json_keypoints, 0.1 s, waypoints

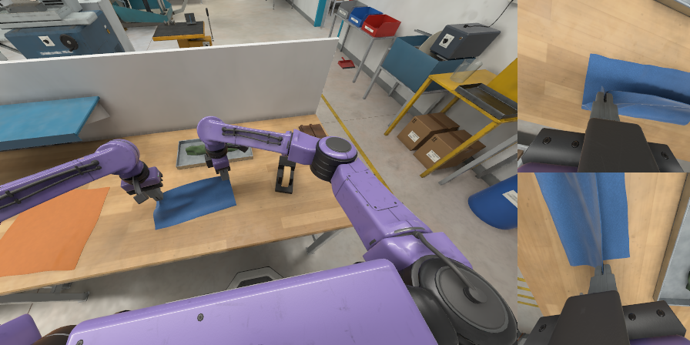R 502 51 78, -9 -2 -100, 98 16 -10, 2. L 456 285 84, -1 1 -100, 16 -99 -1, 3. Base. Head -10 55. Camera 121 -12 623, 56 -10 -82, -17 -98 0
{"right": {"points": [513.8, 53.4, 197.6, 491.7, 49.0, 79.2, 513.3, 52.5, 77.1]}, "left": {"points": [456.9, 284.1, 203.5, 457.9, 273.8, 83.4, 454.2, 296.4, 83.7]}, "base": [0.0, 0.0, 0.000], "head": [-0.173, 0.960]}

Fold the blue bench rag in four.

{"right": {"points": [528.9, 55.4, 181.6, 504.1, 50.8, 63.7, 526.7, 54.4, 61.1]}, "left": {"points": [468.4, 286.6, 187.6, 473.7, 275.5, 67.5, 469.8, 300.6, 67.7]}, "base": [-0.6, 0.0, 0.000], "head": [-0.167, 0.949]}
